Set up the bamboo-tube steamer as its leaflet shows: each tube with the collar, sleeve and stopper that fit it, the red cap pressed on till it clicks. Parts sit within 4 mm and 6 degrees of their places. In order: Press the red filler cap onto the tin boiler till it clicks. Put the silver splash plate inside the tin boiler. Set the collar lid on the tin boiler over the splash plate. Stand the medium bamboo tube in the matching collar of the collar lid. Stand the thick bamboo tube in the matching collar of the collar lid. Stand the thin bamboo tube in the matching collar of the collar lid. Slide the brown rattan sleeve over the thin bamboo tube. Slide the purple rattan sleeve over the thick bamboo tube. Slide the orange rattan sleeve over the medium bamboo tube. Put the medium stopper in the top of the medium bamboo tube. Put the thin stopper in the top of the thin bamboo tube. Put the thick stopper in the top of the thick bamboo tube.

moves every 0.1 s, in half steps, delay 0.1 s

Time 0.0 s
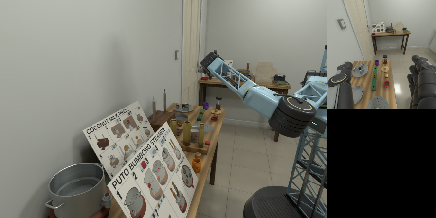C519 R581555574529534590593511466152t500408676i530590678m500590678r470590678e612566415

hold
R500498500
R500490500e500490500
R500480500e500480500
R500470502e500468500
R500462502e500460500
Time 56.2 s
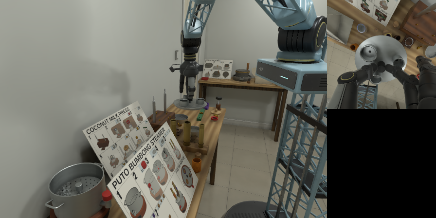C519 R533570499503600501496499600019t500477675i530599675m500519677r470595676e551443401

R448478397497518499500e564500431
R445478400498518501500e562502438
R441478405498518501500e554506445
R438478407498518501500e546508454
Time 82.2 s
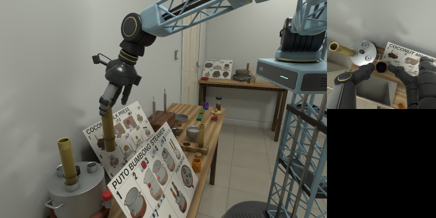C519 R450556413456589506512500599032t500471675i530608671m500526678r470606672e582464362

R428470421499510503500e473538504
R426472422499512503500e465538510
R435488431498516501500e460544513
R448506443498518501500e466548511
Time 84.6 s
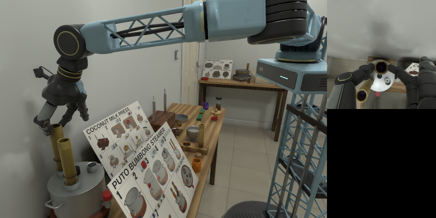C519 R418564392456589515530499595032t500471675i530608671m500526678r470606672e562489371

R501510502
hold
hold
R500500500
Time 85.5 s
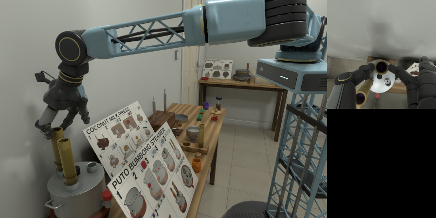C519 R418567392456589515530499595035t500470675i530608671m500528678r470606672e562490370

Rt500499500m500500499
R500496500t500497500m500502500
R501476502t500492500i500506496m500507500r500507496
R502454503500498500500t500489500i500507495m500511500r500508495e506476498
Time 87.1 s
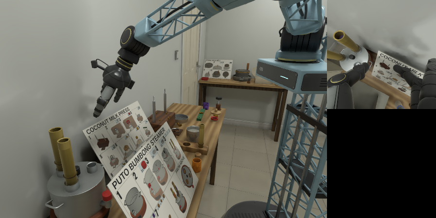C519 R443563433448585495495502600065t500455676i530622660m500543678r470624658e566462373

R570522590499480503500e467496530
R572522586498478501500e463502531
R576524581498478501500e459508536
R581524578497478502500e457510537
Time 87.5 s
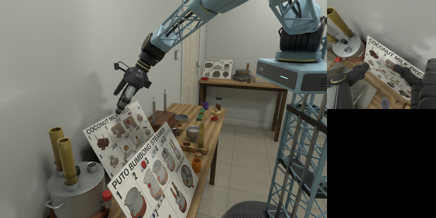C519 R459568453447584486478502597065t500455676i530622660m500543678r470625657e558462381

R585524573498478504500e455514541
R588522570499478503500e455516541
R592524563498478501500e453518545
R594524559497478502500e449522550
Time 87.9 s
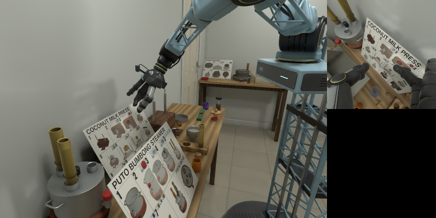C519 R474572467447582478465502593065t500455676i530622660m500543678r470625657e552464386

R598524554497478502500e449526553
R600524550497478502500e448532555
R601522544497478502500e449534560
R603524540497478499500e450540561
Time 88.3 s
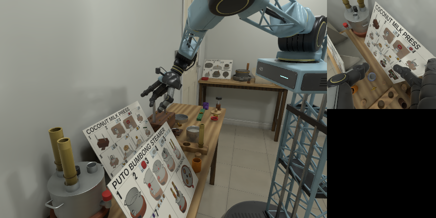C519 R497577479449580468449501586065t500455676i530622660m500543678r470625657e539472399

R606524536497478499500e450536569
R607524535496478501500e446508591
R604524535496482501500e447482610
R602522534497484499500e454484612
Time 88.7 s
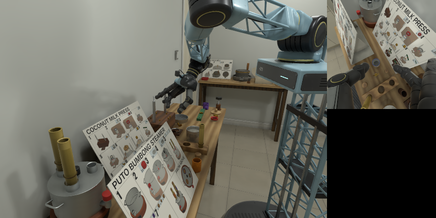C519 R519582486452578460437501577065t500455676i530622660m500543678r470625657e529474417

R604524530497484499500e456520601
R605530529497482499500e457558596
R598534529497480499500e462580592
R587536530497478499500e468580588
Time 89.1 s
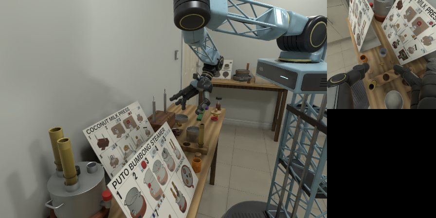C519 R538586491455577455429500571065t500455676i530622660m500543678r470625657e522479432

R563538520496478501500e477554582
R537536511497480502500e485520569
R516524506498486501500e492502542
Re497498514
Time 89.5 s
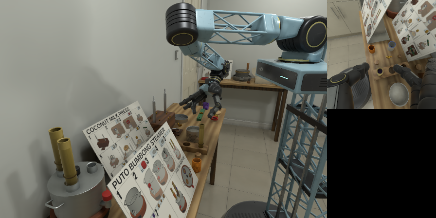C519 R552594496460575447419499559065t500455676i530622660m500543678r470625657e517490451

hold
hold
R498522501499500498500t500501500i500503497m500499500e497492517
R498544501t500505500m500495500e495482542
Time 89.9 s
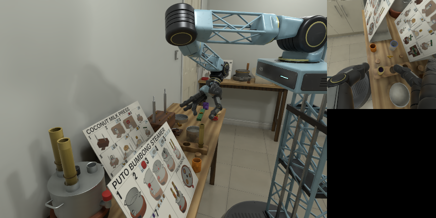C519 R552595496462575447418499558065t500455676i530622660m500543678r470625657e517490451

R499556503499500498500t500508500m500492500e496484557
R499554503t500511500m500489500e497490551
R500546500t500512500m500489500e496504529
R500532500t500512500m500488500
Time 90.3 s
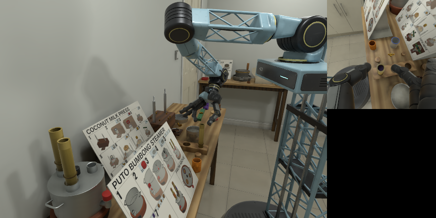C519 R552606496462575446418500558048t500463676i530621660m500534678r470625657e516488463

R500516500t500512500m500488500
R500506500502500499500t500511500m500489500
R500500500t500504499i500503497m500494498r500499501
Rt500508497i500499500m500487495r500495504
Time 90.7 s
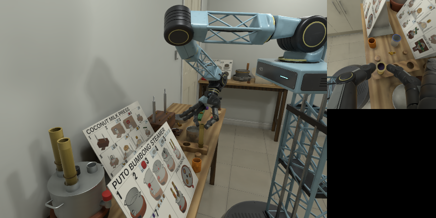C519 R552610496462575446418501558024t500475676i530621660m500522678r470625657e516490463

Rt500513495i500496503m500479491r500493506
R502496499t500514495i500494505m500479492r500493506
R502476499t500514495i500495504m500479492r500492506
R500456500t500514495i500496502r500492506
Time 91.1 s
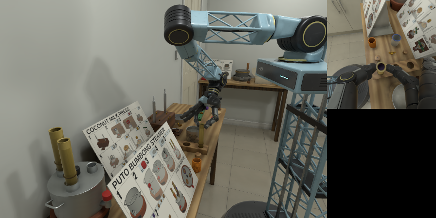C519 R552609496463576446418501558020t500476675i530613667m500520677r470618663e516488462

R496438498500504500500i500497502r500492506e507446483
R487432492500510500500i500498502r500492505e511436470
R460438474500514500500i500494504r500492505e518420446
R431448457500514500500i500497502e528410422
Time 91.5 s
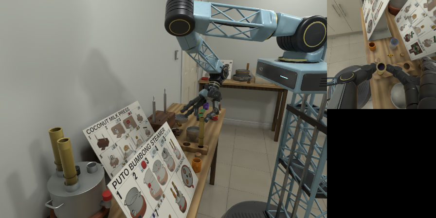C519 R551598496461576448420500560020t500476675i530610669m500520677r470609669e517479459

R413454448500512500500i500499500r500494503e537410406
R411456445500510500500e544416409
R411460445499510503500e546422415
R409462446499510503500r500496502e549428420
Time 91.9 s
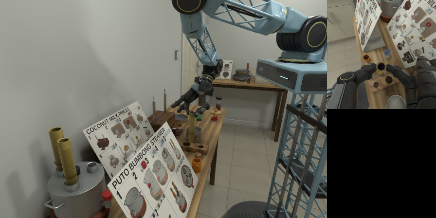C519 R532587484457576452427501568020t500476675i530602674m500520677r470601674e527456437

R410462443500510500500e554432424
R411462442500512500500r500496502e556434427
R413462441501512502500e560438432
R415462440501512502500e560444436
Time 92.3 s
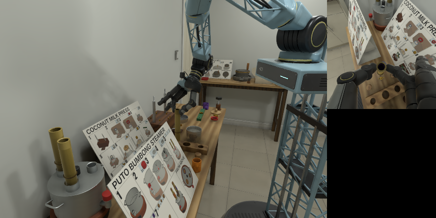C519 R513579473453576455432502573020t500476675i530601674m500520677r470597676e538443422

R417462436501514502500e563448439
R420462431501514502500e563450444
R421462428501514502500e563456447
R424462426501514502500e562460449
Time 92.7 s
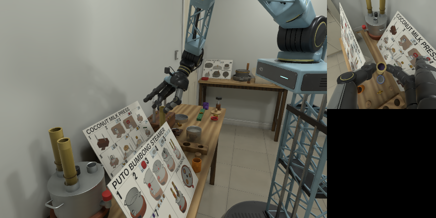C519 R498573461450576459438501578020t500476675i530601674m500520677r470596676e548435413

R426462425501514502500e561464455
R431462421501512502500e559468459
R432462420501512502500e557472463
R433462417501512502500e554474465
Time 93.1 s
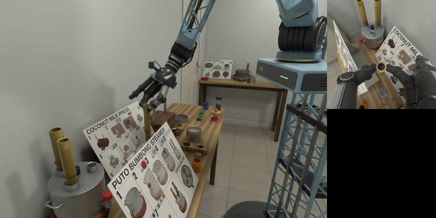C519 R481564443446576464446501584020t500476675i530601674m500520677r470596676e563425402

R436462415501512502500e550478470
R440462413499512503500e547480472
R440464413501510502500e540486477
R440464413501510502500e532488480
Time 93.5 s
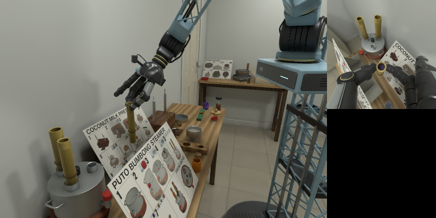C519 R468556425443576469454501589020t500476675i530601674m500520677r470596676e573421397

R440466413501510502500e527492483
R442470413498512501500e520498484
R449486423500516500500
R458502436501516502500
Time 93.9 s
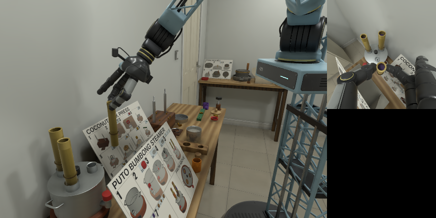C519 R456550409441576473460501591020t500476675i530601674m500520677r470596676e576420395

R475524464501512502500
R491534487
R499526503
hold
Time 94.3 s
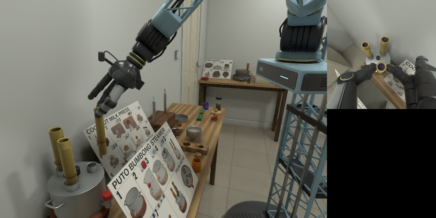C519 R451554400439576479468500595020t500476675i530601674m500520677r470596676e576425390

hold
hold
R484502494
R468504488
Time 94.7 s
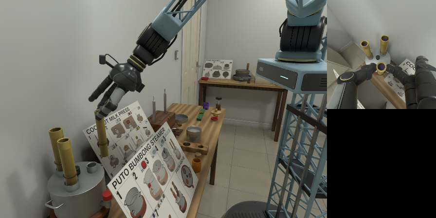C519 R450555400438576478467500595020t500476675i530601674m500520677r470596676e575426390

R455508485
R455512485
R468516488
R483518493
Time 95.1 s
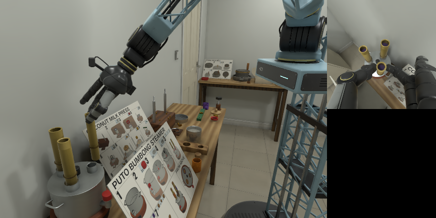C519 R443557398439576479467500595020t500476675i530601674m500520677r470596676e570429391

R495520496e494524485
R497516499
R500516500
R500516500
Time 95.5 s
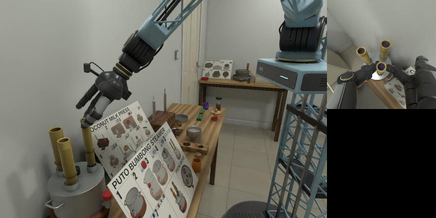C519 R440561396439576478467501595020t500476675i530601674m500520677r470596676e568434389

R500518500
R500520500
R501522502
R501520502
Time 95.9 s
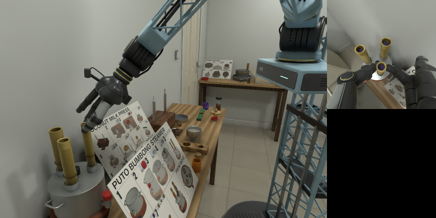C519 R440565396439576478467500595020t500476675i530601674m500520677r470596676e567437388

hold
R502502499
hold
hold
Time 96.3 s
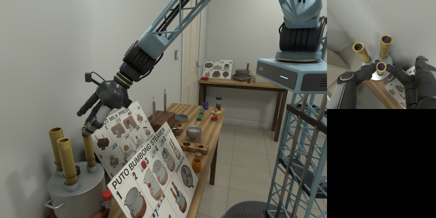C519 R440568396438576478467500595020t500476675i530601674m500520677r470596676e566439387

R500502500t500511496i500505497m500484494r500499500
Rt500504499i500502499m500494498
Rt500499500i500501500m500501500r500501500
Ri500499500r500501500
Rt500499500
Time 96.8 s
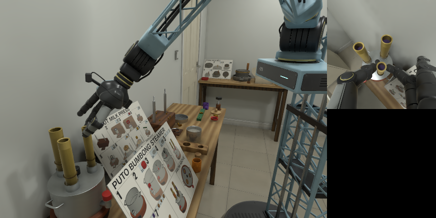C519 R440568396438576478467500595023t500475675i530602674m500522678r470596676e566439387

R498498501t500499500m500500499
R498478501t500496500i500505497m500504500r500505497
R501454502500502500500t500492500i500511493m500509500r500513493
R505428507499508498500t500489500i500515490m500512500r500517490
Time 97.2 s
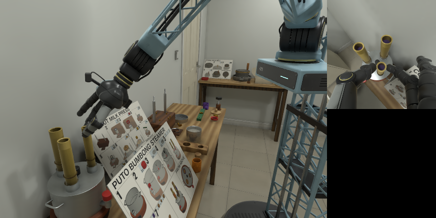C519 R440567396439576478467500595026t500474675i530602674m500523677r470597676e566438387

R511422516499516496500t500488500i500515489m500512500r500516490e528428537
R526452548499520496500t500488500i500513490m500511500r500513490
R544494577501518494500t500488501i500509493m500511501r500511491
R552526593501516494500t500488501m500511501r500508493
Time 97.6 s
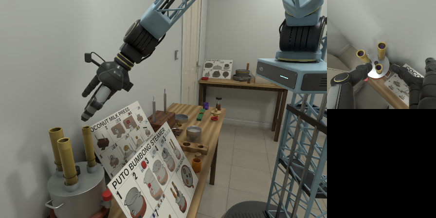C519 R443553401438577484476502597052t500461675i530619662m500537677r470616664e571425393

R553536594501514497500t500492500i500502498
R555544593501512497500
R553544590501510497500i500502498
R551546591501510497500i500503497
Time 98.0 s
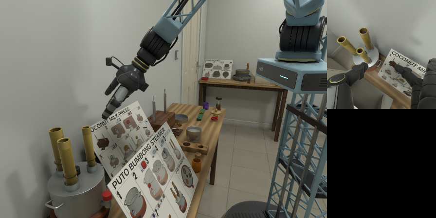C519 R454560420439578490486502599073t500451676i530622659m500547678r470624658e572426392

R551546591501512497500e483534485
R552546588499514496500e479536488
R552544588501514494500e475538493
R551546591502514496500e470536499
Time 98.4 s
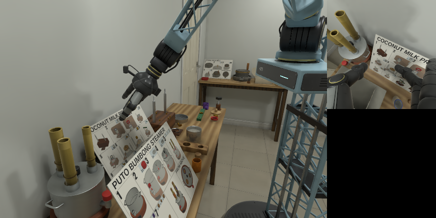C519 R466571441440580495496503600074t500450676i530622659m500547678r470624657e567435389

R551546591501514497500e465538505
R552546588501514497500e461542507
R552546588499514496500e460544509
R552544588499514496500e456546514
